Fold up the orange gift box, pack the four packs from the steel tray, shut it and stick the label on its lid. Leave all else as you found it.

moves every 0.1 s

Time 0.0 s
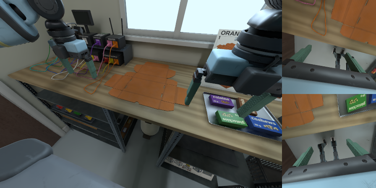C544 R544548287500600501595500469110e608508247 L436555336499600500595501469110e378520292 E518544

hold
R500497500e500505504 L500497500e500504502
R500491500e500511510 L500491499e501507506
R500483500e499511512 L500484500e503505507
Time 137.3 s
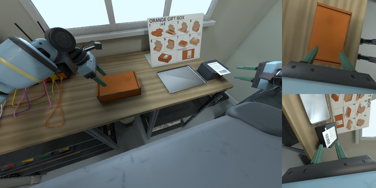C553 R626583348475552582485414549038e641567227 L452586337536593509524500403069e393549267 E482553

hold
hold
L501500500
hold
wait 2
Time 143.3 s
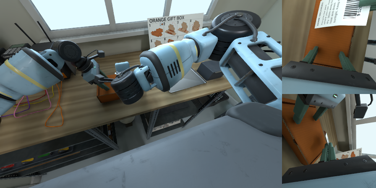C553 R476575340477545586488411544000e557529321 L452595339536593512525503403069e393554267 E482553

hold
R498503501
hold
hold
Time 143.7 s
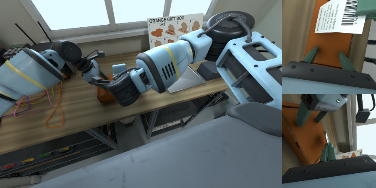C553 R474576340477545586488411544000e555530321 L452596339536593512525503403069e393554267 E482553

hold
hold
R499501502
R499501503
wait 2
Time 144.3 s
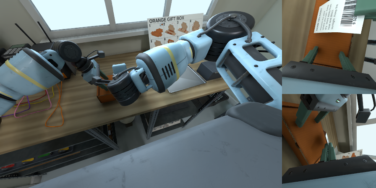C553 R474576340477545586488411544000e555530321 L452596339536593512525503403069e393554267 E482553

hold
R499509503 L500513499
R498516503 L500514499
R498519500
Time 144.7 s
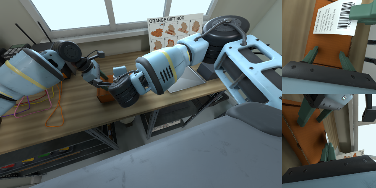C553 R474580340477545586488411544000e554532322 L452596339536592512525503403069e393554267 E482553

R500519496
R502520493
R502522492
R501522495e494511500
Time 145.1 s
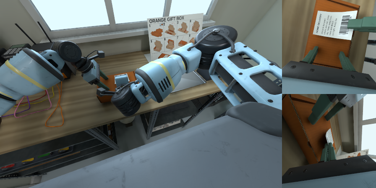C553 R474589337477545586488411544000e552537322 L452596339536592512525503403069e393554267 E482553

R501520497e493509499
R500512499
hold
hold
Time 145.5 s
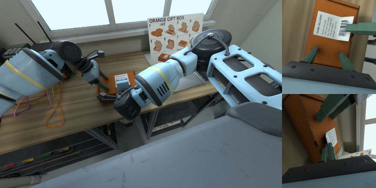C553 R474593336477545586488411544000e551540322 L452595339536592512525503403069e393554267 E482553

hold
R500501500499500500512
hold
R500500501
hold
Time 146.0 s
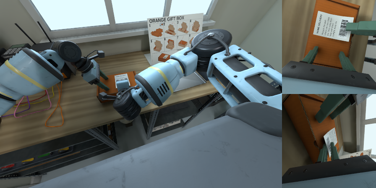C553 R474593336477545586488411544012e551540322 L452595339536592512525503403069e393554267 E482553

R500500499
R502497494
R503494489
R504492486
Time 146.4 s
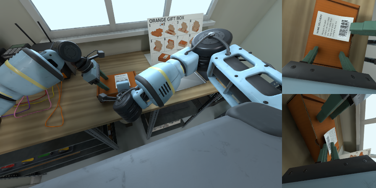C553 R475591333477546586488411544012e551539322 L452595339536592512525503403069e393554267 E482553

R503491489
R500490498499501499500
R496493511495501498500
R493497524490500497500
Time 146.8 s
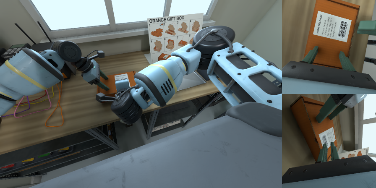C553 R476587331478548585487413547012e551537322 L452595339536592512525503403069e393554267 E482553

R491500534486500497500e515490501
R489502539484500496500e512491501
R489502541482499496500e506494500
R489501540482499496500
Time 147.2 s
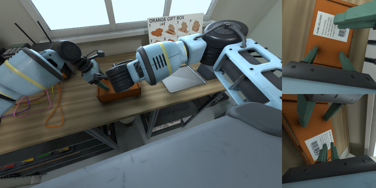C553 R472587347482568571483427566012e556534322 L452595339536592512525503403069e393554267 E482553

R489500537484500496500
R491504529487500497500
R493507521492499498500
R497512513496499499500
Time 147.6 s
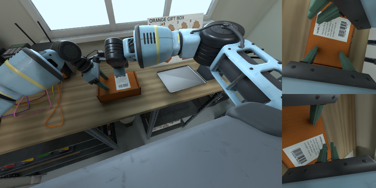C553 R468588359485581557479441578012e553535322 L452595339536592512525503403069e393554267 E482553

R499516506498500499500
R499516504
R499513503
hold
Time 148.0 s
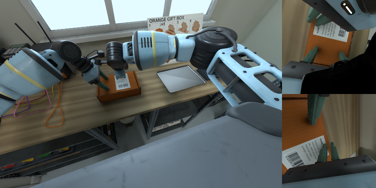C553 R468593361485582555479443579012e551538322 L452595339536592512525503403069e393554267 E482553

hold
R500506501
R501506497
R503506490
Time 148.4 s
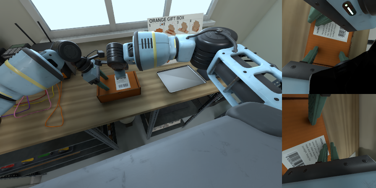C553 R468593360485581556479442579011e552538322 L452595339536592512525503403069e393554267 E482553

R506507479
R508507469
R510507463
R511507461
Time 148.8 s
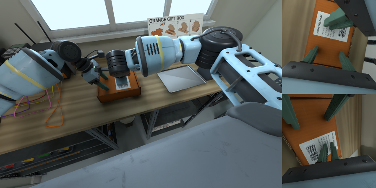C553 R471593348485581557479441578011e555538322 L452595339536592512525503403068e393554267 E482553

R511506462
R510505465
R507505477
hold
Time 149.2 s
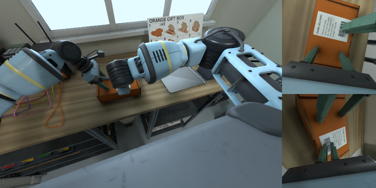C553 R474594337485581556479442578011e557538322 L452595339536592512525503403069e393554267 E482553

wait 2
R500505499
hold
R500501499 L500512500
R501496499 L500509500
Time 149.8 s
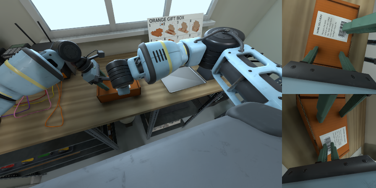C553 R475594336485582556479442579012e557538322 L452595339536593512525503403069e393554267 E482553

R503488499 L500500500
R504481500e504486499 L500492499
R503486500 L500490500
hold
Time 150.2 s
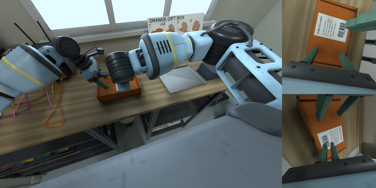C553 R476588335485582555479443579012e559534322 L452593338536593510525500403069e394552267 E482553

hold
R500501500
hold
hold
R500501499
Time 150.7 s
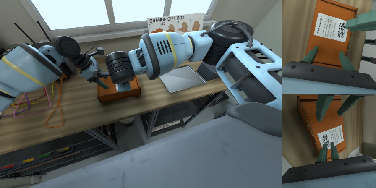C553 R476588335485582555479443579012e559534322 L452593338536593509525500403069e394552267 E482553

R500501498
hold
hold
hold
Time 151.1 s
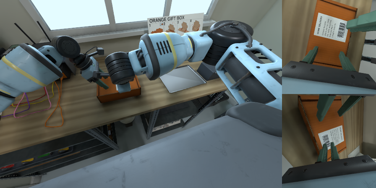C553 R476588335485582555479443579012e558534322 L452593338536593509525500403069e394552267 E482553

R523487504495504505540 L497487498500499500500
R547474508490509510540 L492474495501497501500
R558467509487511512540e571491490 L481470490501493502500
R557468508486511512540 L469475483502489503500
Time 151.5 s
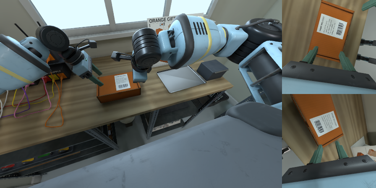C553 R494578338480587545497454589049e578533320 L446583335533593513532502405069e389549265 E482553

R555467509487511512528 L457476478502486504500
R550471508488511511500 L452477476502484504500
R532481505492507507500 L452473476503483505500
R511494501 L456476476502485505500e474485467
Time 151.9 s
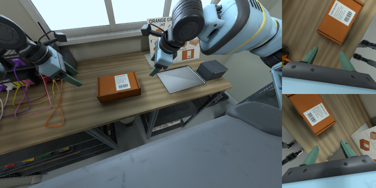C553 R512568340472590535514468594070e602532311 L426572325522594525553509416069e375544251 E482553

L472485486501491502500
R499500501 L489496495
hold
R501501501 L501500501500500501500
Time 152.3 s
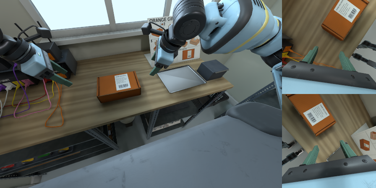C553 R512567340473590535513467594070e602532311 L421569322520594526558510419069e372540245 E482553

hold
hold
L500501500
hold
hold
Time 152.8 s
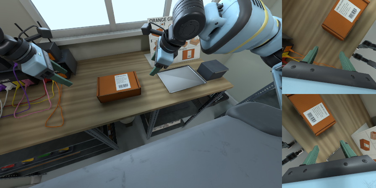C553 R512568340473590535513467594070e602532311 L421569322519595526558511419069e372540246 E482553

R500500501 L500501500
hold
hold
hold
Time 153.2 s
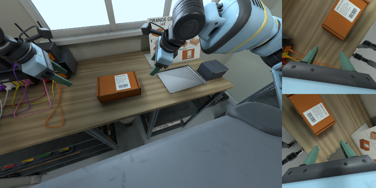C553 R512568340473590535513467594070e602532311 L421570322519595526558511419069e372540246 E482553

hold
hold
hold
hold
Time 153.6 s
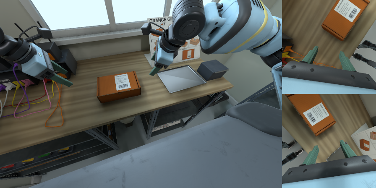C553 R512568340473590535513467594070e602532311 L421570322519595526558511419069e372540246 E482553

hold
hold
hold
hold
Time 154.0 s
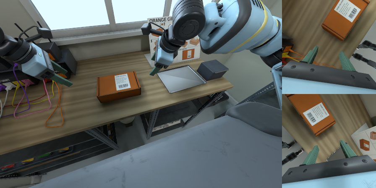C553 R512568340473590535513467594070e602532311 L421570322519595526558511419069e372540246 E482553

done
